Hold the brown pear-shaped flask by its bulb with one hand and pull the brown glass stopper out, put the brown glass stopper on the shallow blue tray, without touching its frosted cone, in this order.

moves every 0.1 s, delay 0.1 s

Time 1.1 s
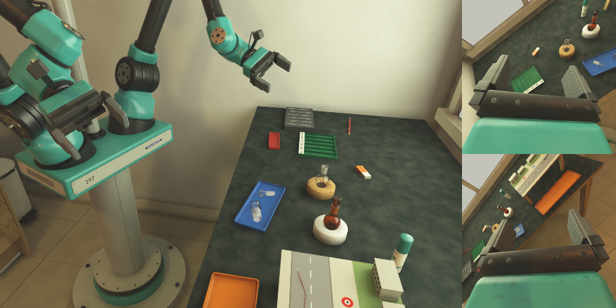C531 R442566374573541445433529432094 L537574487575535444434546441094

hold
R504500499 L502501498
R509501498499499500500 L505503494501501501500
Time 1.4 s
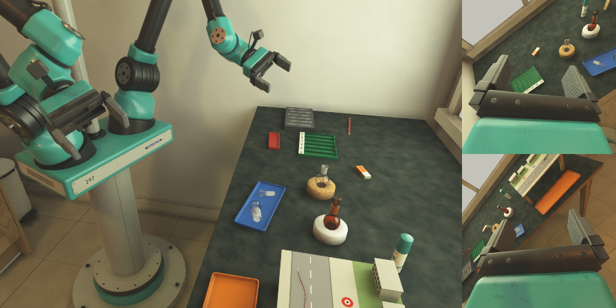C531 R443566374573541445433529432094 L537574486575535444434546441094

R520503496498498501500 L511506487502502503500
R532505494497497501500 L517509479502502505500
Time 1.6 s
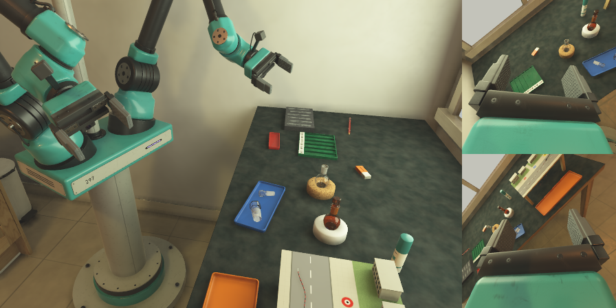C531 R446567373573541446433528431094 L539575484574537443432546442094

R543508493497496501500 L522512471503503507500
R548510494496495501500 L524514466504505508500
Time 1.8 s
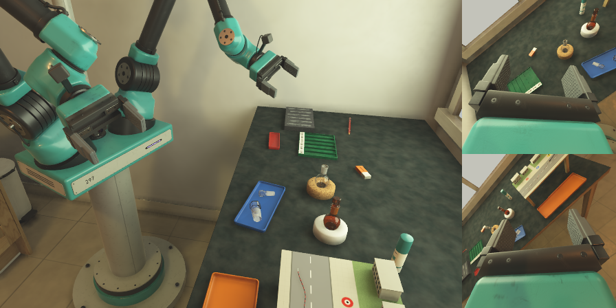C531 R455569371575540447435525428094 L544578478570542443429543444094

R551512495496494501500 L524516464504506508500
R551514497496494501500 L523517463503506508494
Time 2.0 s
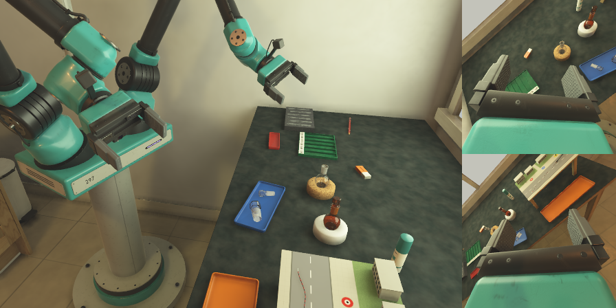C531 R466571370576540449438523425094 L549581470565548441424540449094

R551516500496494501500 L521517461503507509500
R551517502495494501500 L519517461502507509488
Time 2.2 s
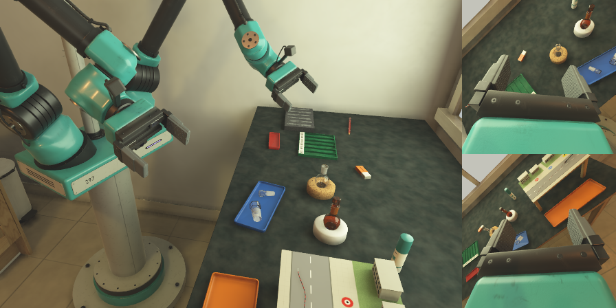C531 R478575370578539451441520421094 L554585462559553439419536454088

R549519503495495500500 L517516461502507508500
R549521505496495500497 L516517460501508508494
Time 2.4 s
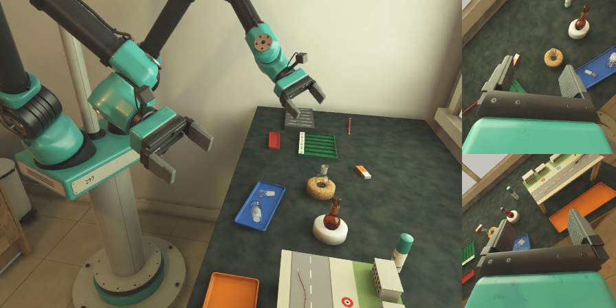C531 R488579371580537453444516419094 L558589453552557437415532458081

R546522508496494500500 L514515460501509508500
R546524509496494501497 L512516460501510508493
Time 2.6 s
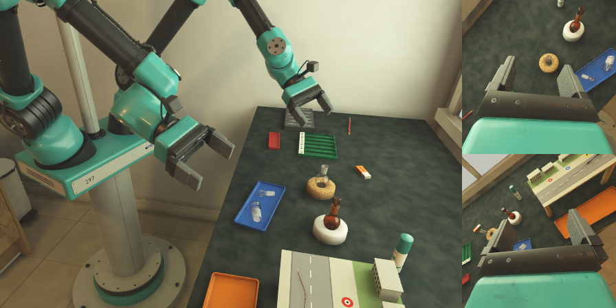C531 R499584373582536455448514416091 L561593445544561434410526464075

R545526511496494500500 L509516459500510507500
R544526513497494500500 L507515460499510507494
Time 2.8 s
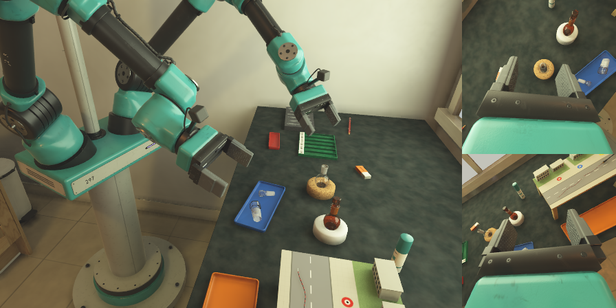C531 R506588374583536457450512414090 L563595438537563432407522470068

R543528515497494500500 L506515460498511507500
R542529516496494500500 L504516460497512507494
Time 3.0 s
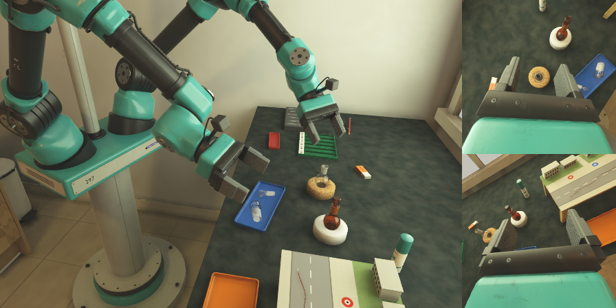C531 R516593377585535460454510412090 L564599429529564429404517477062

R539530517496495500500 L501516462497512507500
R538532519497495500497 L500515463497513507493
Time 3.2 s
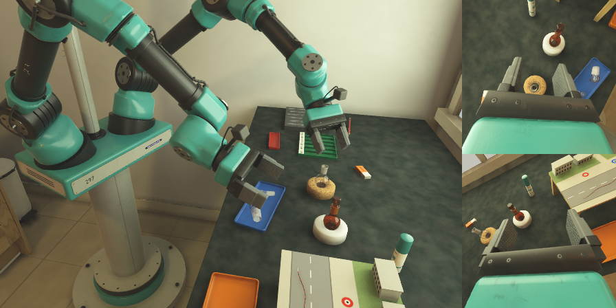C531 R527602382586534463459506409090 L565603418516564425401510488056

R536532521497494500500 L498513466497512506500
R535534522497494500500 L496513468496512505495
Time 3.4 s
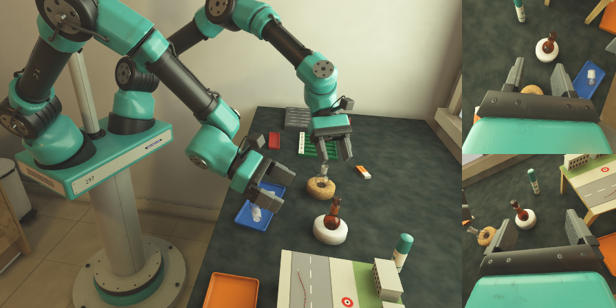C531 R535609386588533466463504407087 L565606411506563422400505497049

R531532522497494499500 L495511473496511504500
R528530521497495499500 L496509479497509503500
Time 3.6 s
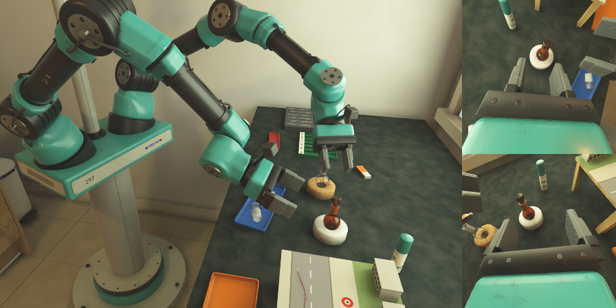C531 R540614390589532468465503406087 L564608406499561421400503503044

R520523517498496499500 L496505486497507502500
R513516512499497500500 L497504491498504502500
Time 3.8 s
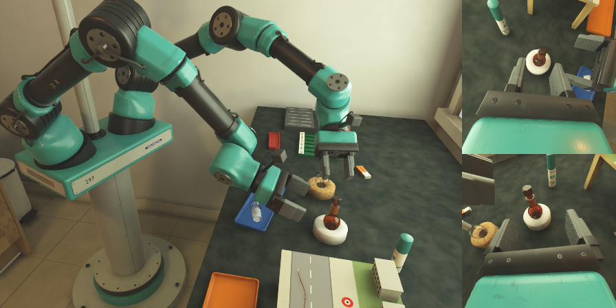C531 R547622395591531471470501405087 L563610401492559420401501511044

R506507505 L498502496499502501500
hold
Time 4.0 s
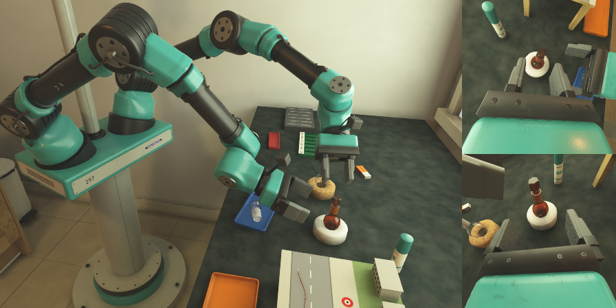C531 R548624397591531472471500404087 L562610400490558419401500512044

R500500500 L500500500
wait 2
R502501499
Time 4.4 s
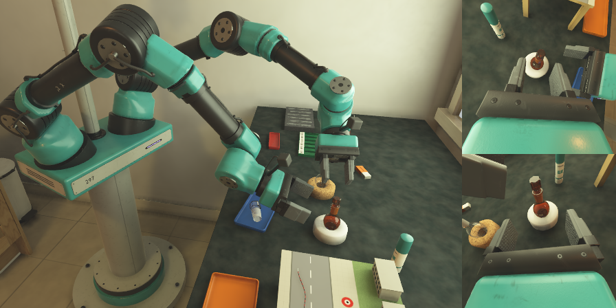C531 R548624397591531472471500404087 L562610400490558419401500512044

R506502498499500500497
R512505495
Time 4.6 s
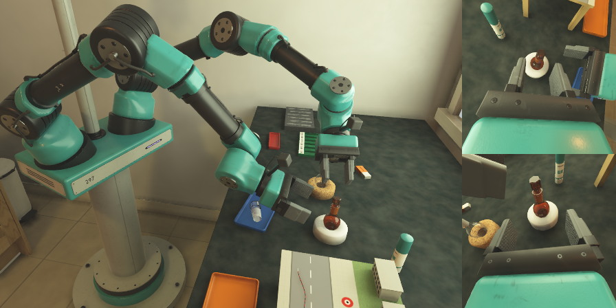C531 R549624396591531472471500404086 L562610400490558419401500512044

R519508493500500500494
R522509492 L500501498
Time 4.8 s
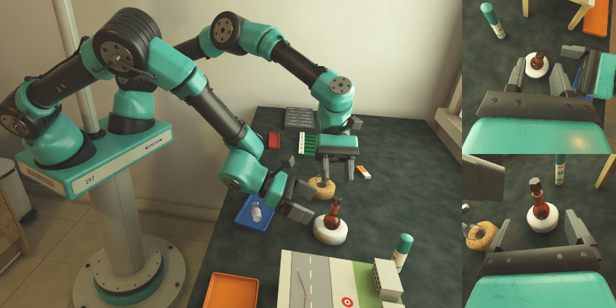C531 R551625396591531472471500404084 L562610400490558419401500512044

R522508492500500500490 L499502494
R519507493 L497505488
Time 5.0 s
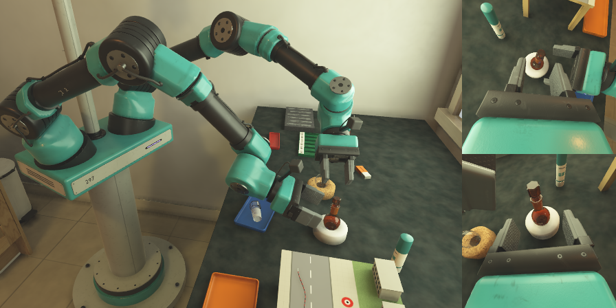C531 R557627393591531472471500404074 L562610400490558419401500512044

R516506495500499500485 L496508482500500500494
R512504496 L496509481
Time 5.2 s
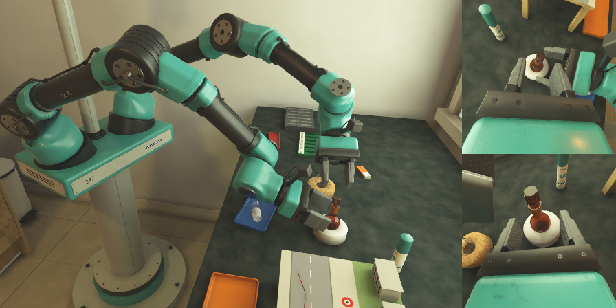C531 R561628392591531472471500404064 L561612397490558419401500512044

R509503497500500500474 L497509483500500500490
R505501498 L498507488
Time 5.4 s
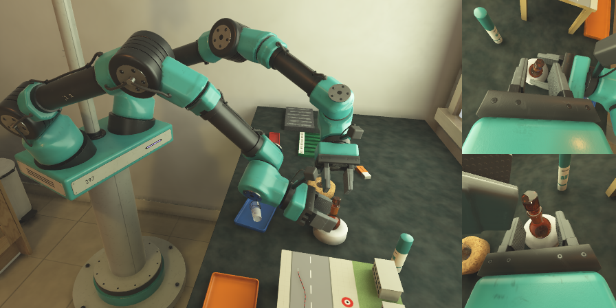C531 R563629391591531473471500404050 L560614392490558419401500512034

R502501500 L498506491
L499503495
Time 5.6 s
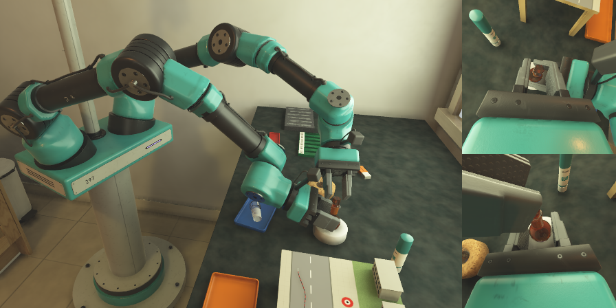C531 R564629391591531473471500404039 L560615390490558419401500512030

L500501498
R500501500500500500494
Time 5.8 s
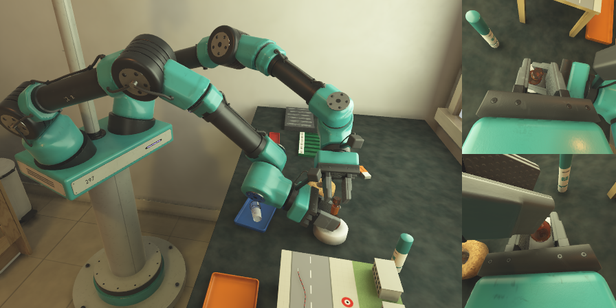C531 R564629391591531472471500404038 L560616389490558419401500512030

hold
L500501500500500500480
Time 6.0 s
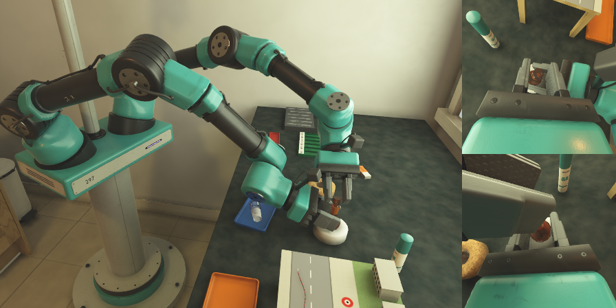C531 R564629391591531472471500404038 L560616389490558419401500512030

hold
L500500500
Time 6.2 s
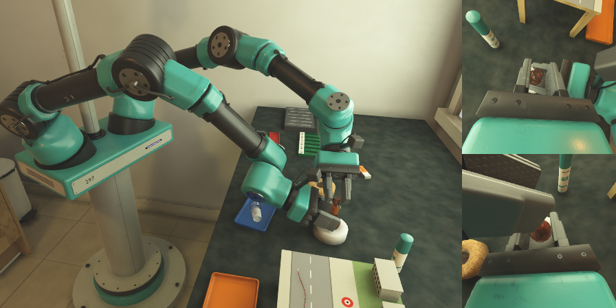C531 R564629391591531472471500404038 L560616389490558419401500512019

hold
hold
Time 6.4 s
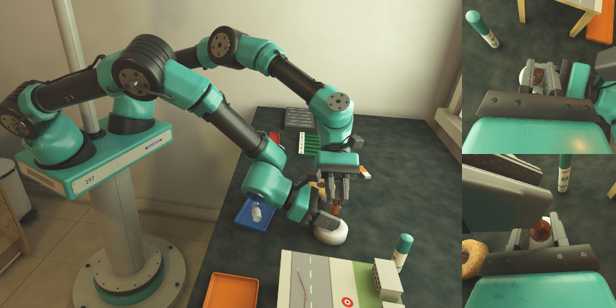C531 R564629391591531472471500404038 L560616389490558419401500512018

L500498500
L500495500
L500491500
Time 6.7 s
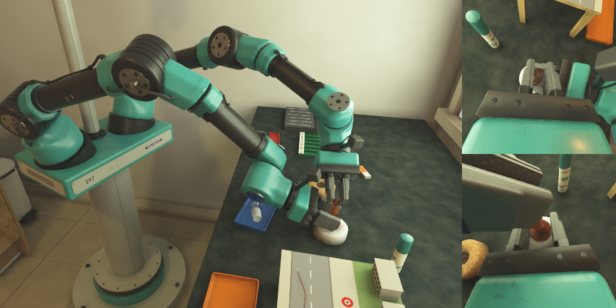C531 R564629391591531472471500404038 L560616389490558419401500512018

L500487500
L500485500
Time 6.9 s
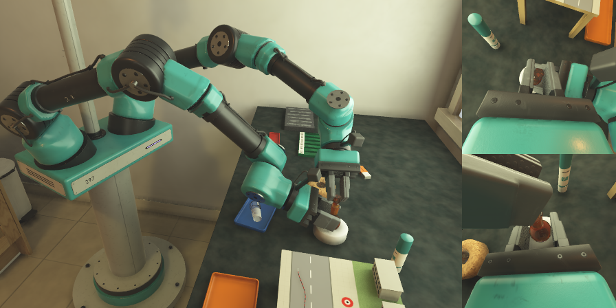C531 R564629391591531472471500404038 L560613389490558419401500512018

L500486500
L500491500
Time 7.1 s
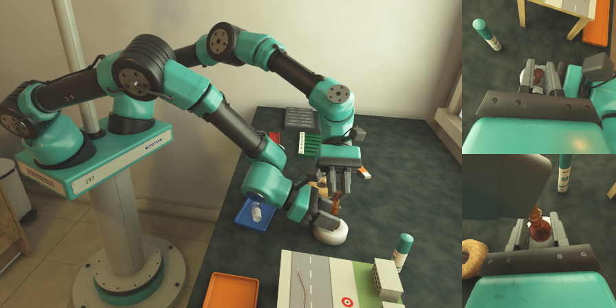C531 R564629391591531472471500404038 L560610389490558419401500512018

hold
hold
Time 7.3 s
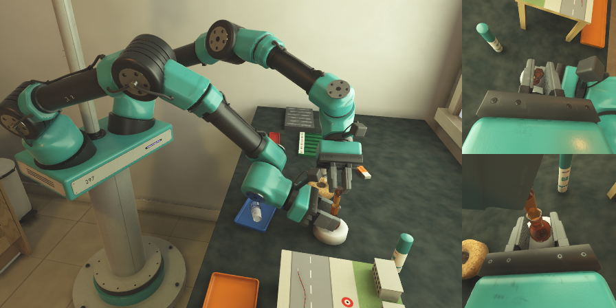C531 R564629391591531472471500404038 L560608389490558419401500512018

R500501500500500500528 L500500500
L500498501
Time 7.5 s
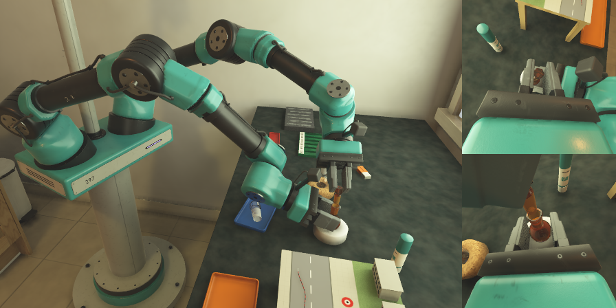C531 R564629391591531472471500404038 L560608389490558419401500512018

L500497501
R500499500 L500496502
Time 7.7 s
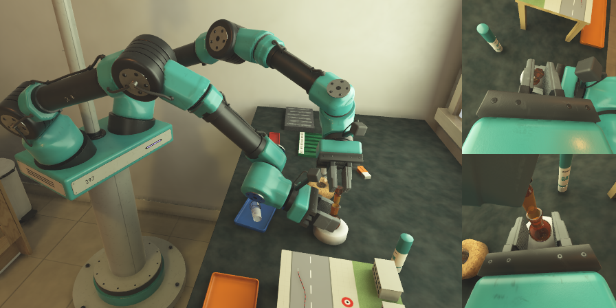C531 R564630391591531472471500404052 L560608389490558419401500512018

L500496502499500500500
L499495503
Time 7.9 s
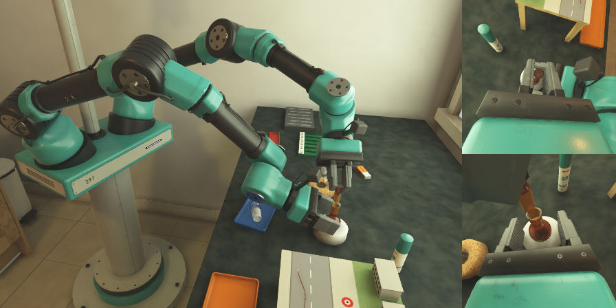C531 R564630391591531472471500404066 L560607390490558419401500512018

L499496503
R496498501 L498496502
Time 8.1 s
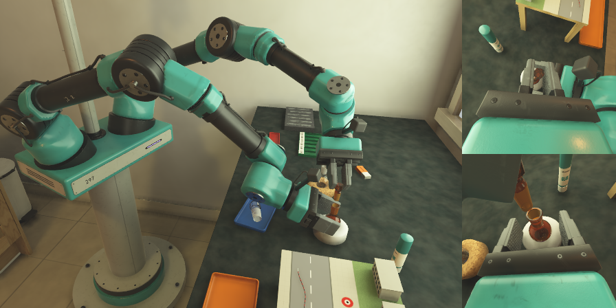C531 R564630391591531472471500404066 L560606390490558419401500512018

R490495503 L498497502
R481490505 L497495503
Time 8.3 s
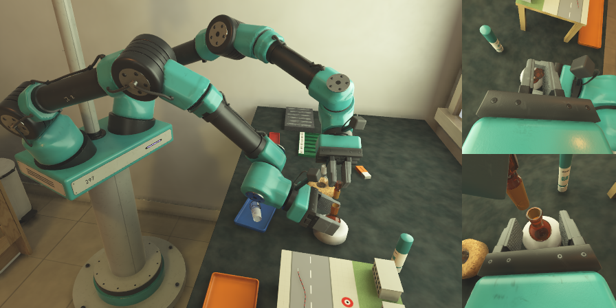C531 R563629391591531472471500404066 L559605391490558419401500512018

R473486506 L495495505499500500500
R464481503500501502500 L489493508498500500500
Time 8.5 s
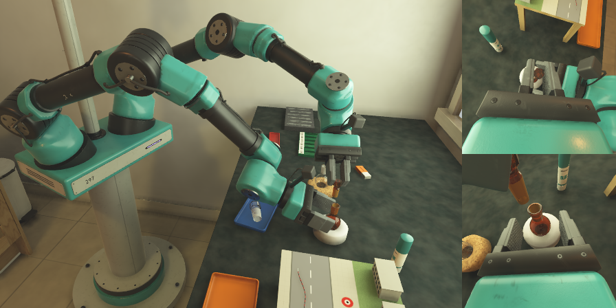C531 R558627392591531472471500404066 L559604392490557419401500512018

R459478497501502504500 L482493512498500500500
R459476487501503506500 L472496516497499500500
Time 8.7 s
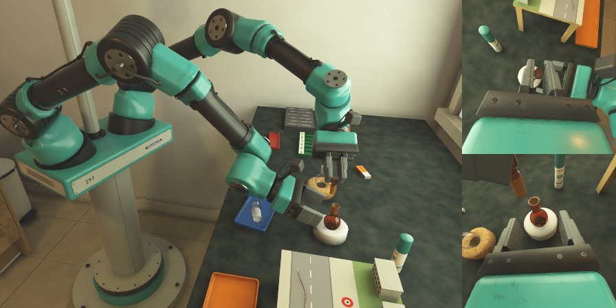C531 R552624393591532472470499404066 L557603393490556418401500512018

R462476479502504508500 L464502521497499501500
R469478477503504508500 L461509524498498501500
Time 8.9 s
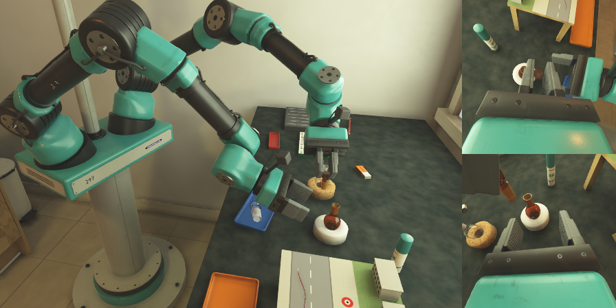C531 R541617389588537470468499405066 L549602397491554416401501511018

R475481479504503507500 L461515525499498500500
R483487485503502506500 L463521525501497500500
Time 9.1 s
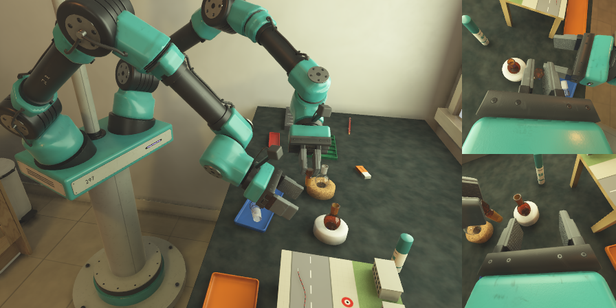C531 R535613385585542468465499406066 L540605403493553415400501509018

R490492492 L467525524502497501500
R496496496501501502500 L470531523503498501500
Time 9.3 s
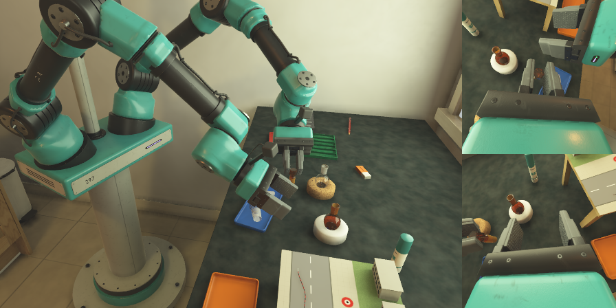C531 R532610382583546468464500407066 L532609408495553416400501506018

R499499498 L474535521504498500500
R500500499500500500500 L480535516
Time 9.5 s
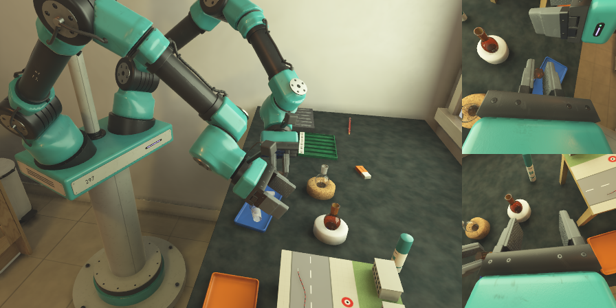C531 R531610381582547468464500407066 L528614412496555416400500505018

L487533510502499500500
L494525505
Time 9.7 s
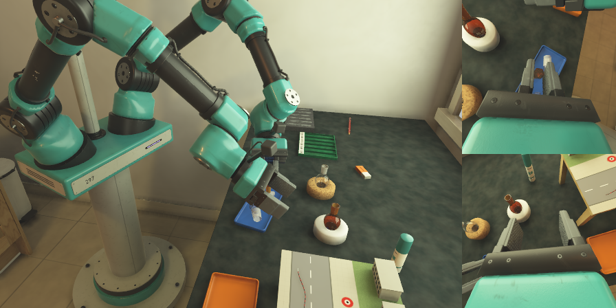C531 R531610381582547468464500407066 L522624416497557418400500503018

L497516502
L499507501
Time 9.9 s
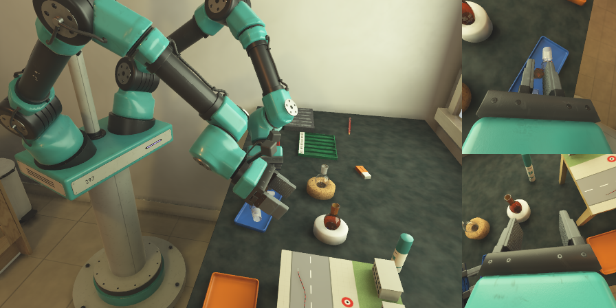C531 R531610381582547468464500407066 L521628417498557418400500503018

hold
L500500500501500500500
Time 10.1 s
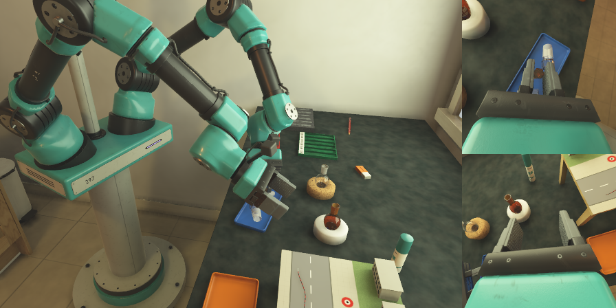C531 R531610381582547468464500407066 L521630417498557418400500503018

hold
hold
